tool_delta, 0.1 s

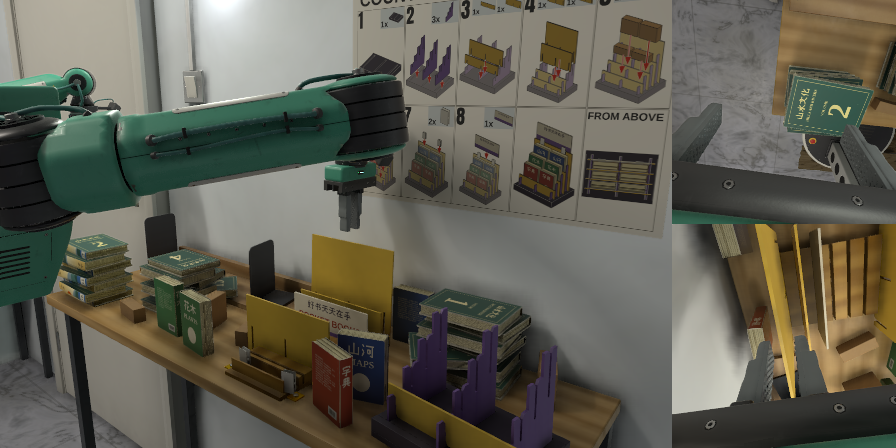R 27 261 1072, -2 100 0, -64 -1 -77, 20. L -637 187 1415, 1 100 1, 73 0 -69, 110. Base. Camera 1283, 0 24 97, 100 1 0

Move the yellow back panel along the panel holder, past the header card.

R500499503499500501500 L500500500 B500500500
